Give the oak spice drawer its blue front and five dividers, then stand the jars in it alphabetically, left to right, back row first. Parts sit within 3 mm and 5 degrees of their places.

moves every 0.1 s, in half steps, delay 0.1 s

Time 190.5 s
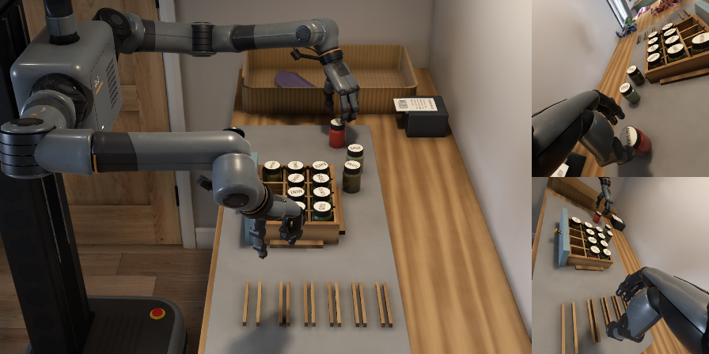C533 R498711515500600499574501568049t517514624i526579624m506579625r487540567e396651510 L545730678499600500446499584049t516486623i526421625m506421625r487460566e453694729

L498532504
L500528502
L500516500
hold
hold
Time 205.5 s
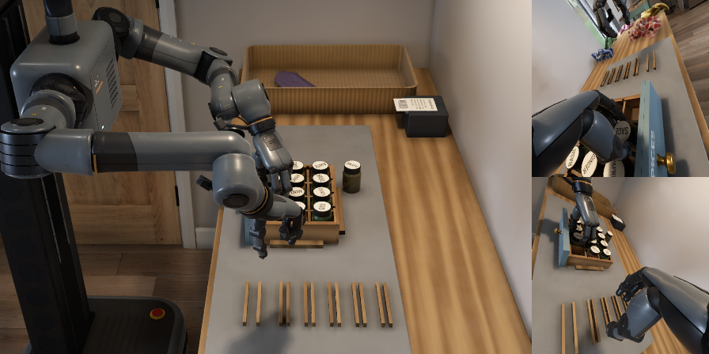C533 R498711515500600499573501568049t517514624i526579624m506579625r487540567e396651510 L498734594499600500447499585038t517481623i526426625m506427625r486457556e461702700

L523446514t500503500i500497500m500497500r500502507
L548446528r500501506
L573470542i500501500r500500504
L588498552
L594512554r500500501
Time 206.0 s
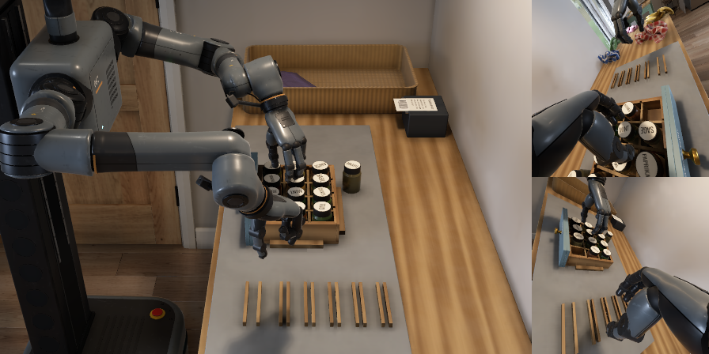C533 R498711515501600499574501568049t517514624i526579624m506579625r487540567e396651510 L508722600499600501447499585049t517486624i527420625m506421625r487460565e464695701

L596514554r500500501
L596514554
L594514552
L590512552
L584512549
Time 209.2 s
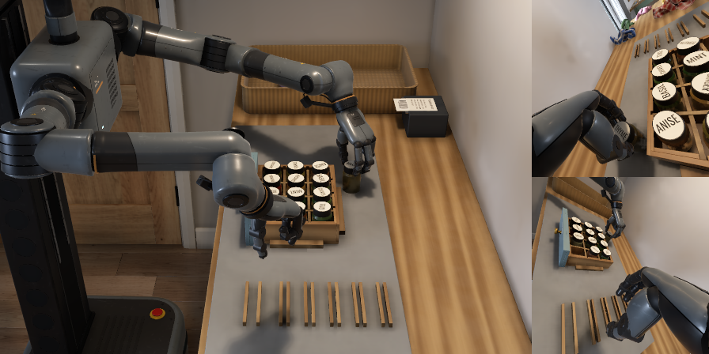C533 R498711515500600499574501568049t517514624i526579624m506579625r487540567e396651510 L549737624500600500447499585036t517482624i526429625m506430625r487460567e466692696

L500490500t504460485i498520493m500517493r500500497
L500470500i498522493m500518493r500500497
L496442498r500500497
L491416493r500500497
L476412480r500500497
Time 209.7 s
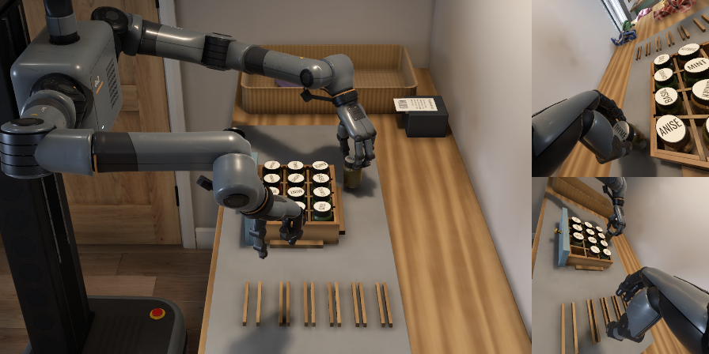C533 R498711515500600499573501568049t517514624i526579624m506579625r487540567e396651510 L549730624499600500447499585032t516478623i526430625m506430624r487460562e466689697

L455424462
L436448446r500499497
L423472435
L420490431e500502496
L420494431t506462485r500499499
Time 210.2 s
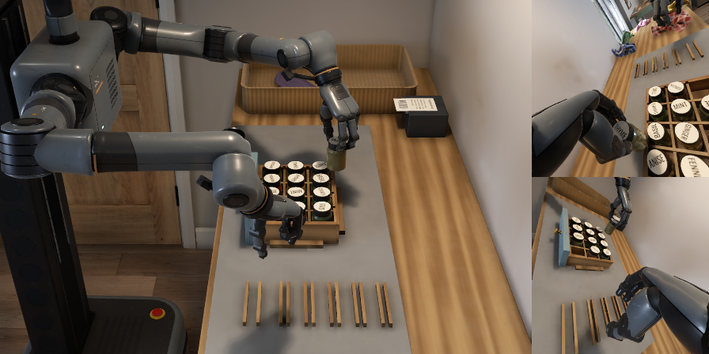C533 R498711515500600499573501568049t517514624i526579624m506579625r487540567e396651510 L535713612500600500447500585032t516478623i526430625m506430624r487459558e467686698

L418494431
L418496431
L418496431
L418494431
L423502435
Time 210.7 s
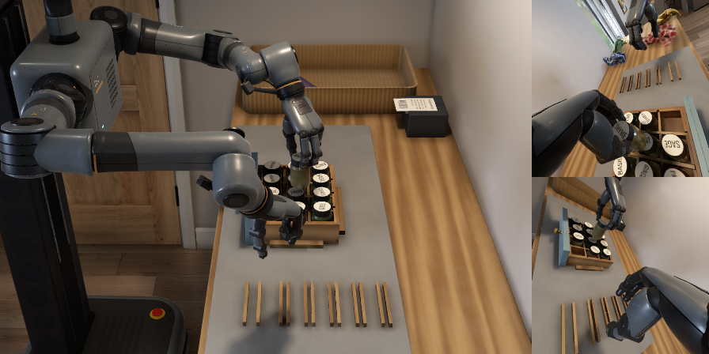C533 R498711515500600499573501568049t517514624i526579624m506579625r487540567e396651510 L513712592500600500447499585032t516478623i526430625m506430624r487458557e467687693

L435518444
L453532460
L476538480
L492530495
hold
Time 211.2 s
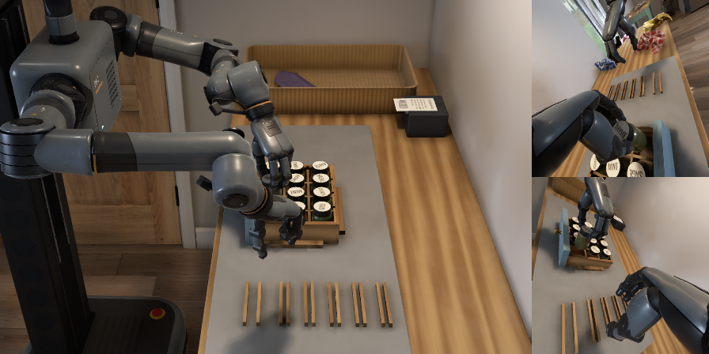C533 R498711515500600499574501568049t517514624i526579624m506579625r487540567e396651510 L498718579500600501447499585032t516478623i526430625m506430624r487458557e466691686

hold
L500498500
hold
hold
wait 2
L500508500
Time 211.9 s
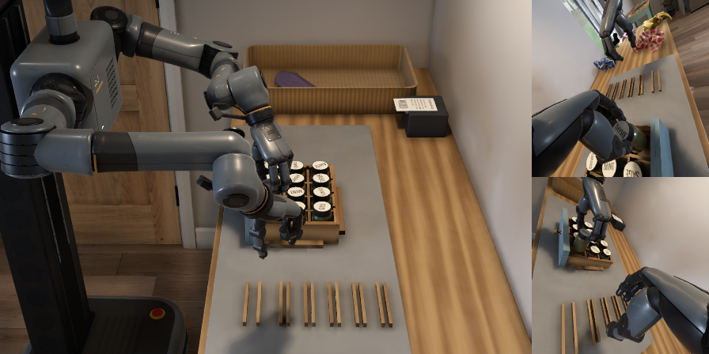C533 R498711515500600499573501568049t517514624i526579624m506579625r487540567e396651510 L498720579499600500447499585032t516478623i526430625m506430624r487458557e466692686

L502520500500500502500
L502534500
L500542500
L500546500
L500544500
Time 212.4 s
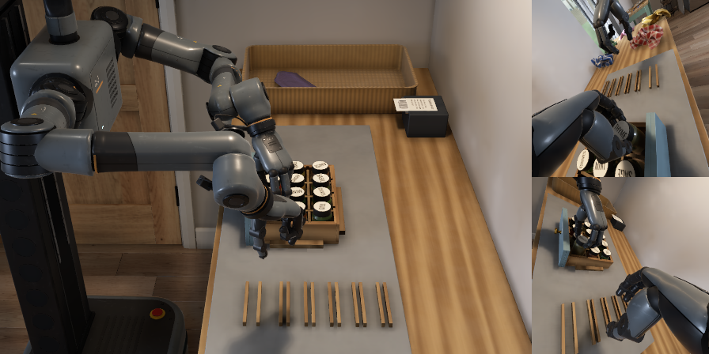C533 R498711515500600499573501568049t517514624i526579624m506579625r487540567e396651510 L498728579498600500447499585032t516478623i526430625m506430624r487458557e465695686

L498536500
L498522500
L500512500
L500506502
L500502502
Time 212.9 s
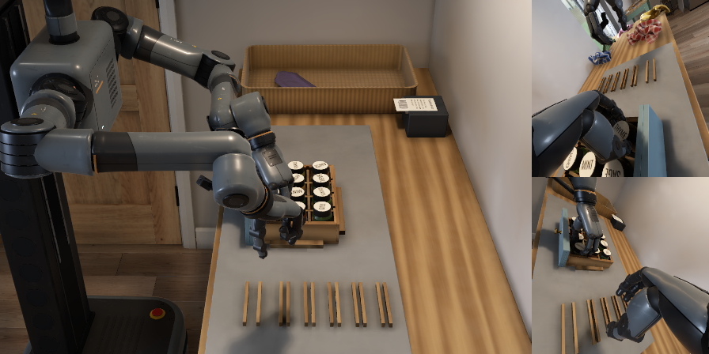C533 R498711515500600499573501568049t517514624i526579624m506579625r487540567e396651510 L498735579498600500447499585032t516478623i526430625m506430624r487458557e463699686

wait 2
Lt503480495i499511497m500510497
L500500500t500501500i500501500m500501500
Li500499500m500499500
L500498500t500501500i500498500m500498500
L500494502t500501500i500498500m500498500
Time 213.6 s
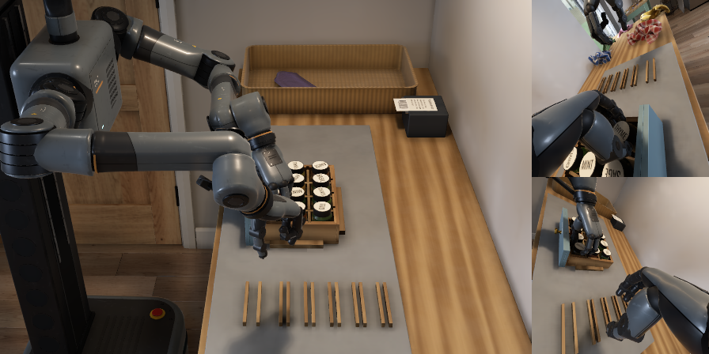C533 R498711515500600499574501568049t517514624i526579624m506579625r487540567e396651510 L498735579499600500447499585036t516481623i526429625m506429625r487458557e463699686

L500488502t500501500i500498500m500498500
L498476500t500507500i501493500m500492500r500501504
L496464500t500505500m500493500r500501505e510476501
L488446503i500496500m500496500r500501505e512472503
L477430508t501500500r500501505
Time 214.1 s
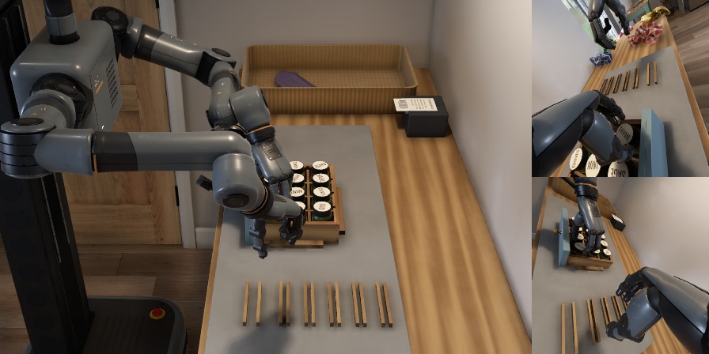C533 R498711515500600499573501568049t517514624i526579624m506579625r487540567e396651510 L498730579499600500447499585048t516486623i526422625m506421625r487459560e465696687

L461424515r500501505
L446428519
L434436522
L430444522
L432448522502500500500
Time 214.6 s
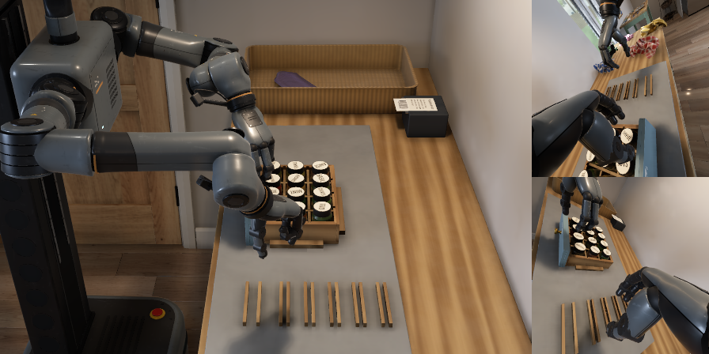C533 R498711515500600499573501568049t517514624i526579624m506579625r487540567e396651510 L486711583499600500447499585049t517486623i526421625m506421625r487460566e466691690

L438456521
L455474514
L473494508500500500500
L488502505
hold
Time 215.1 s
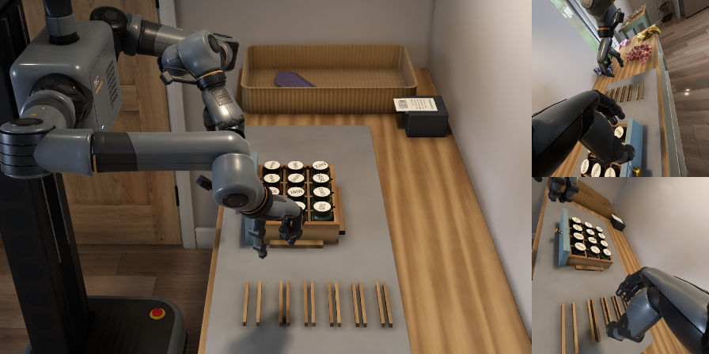C533 R498711515500600499573501568049t517514624i526579624m506579625r487540567e396651510 L472702588499600500447500584049t517486623i526421625m506421625r487460566e467689692

L500500500
hold
hold
hold
hold
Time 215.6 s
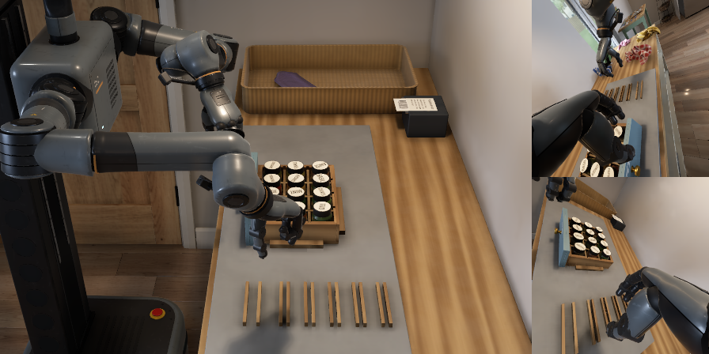C533 R498711515500600499573501568049t517514624i526579624m506579625r487540567e396651510 L471702588499600500447499585049t517486623i526421625m506421625r487460566e467689692

hold
hold
hold
hold
hold
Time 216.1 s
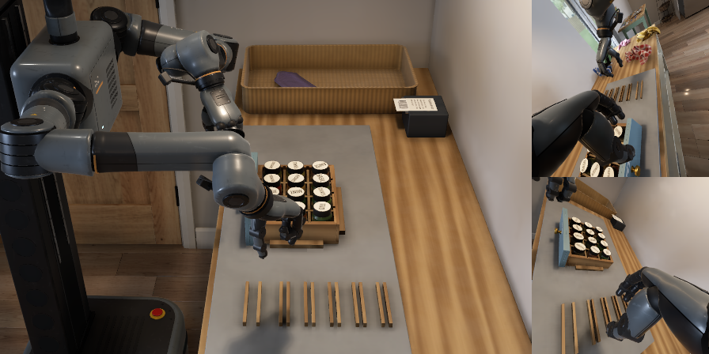C533 R498711515500600499573501568049t517514624i526579624m506579625r487540567e396651510 L471702588499600500447499585049t517486623i526421625m506421625r487460566e467689692

done
